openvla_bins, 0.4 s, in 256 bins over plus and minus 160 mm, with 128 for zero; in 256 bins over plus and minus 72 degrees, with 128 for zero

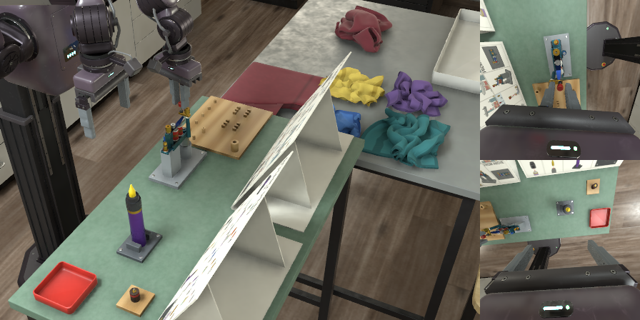R -272 -90 1243, -1 77 64, -44 57 -69, 110. L -150 -148 1525, -1 77 63, -79 -39 47, 20. Base. Camera 1047, 0 -77 -63

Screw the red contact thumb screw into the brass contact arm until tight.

128 128 128 128 128 128 255 128 127 128 129 66 77 46 128 128 128
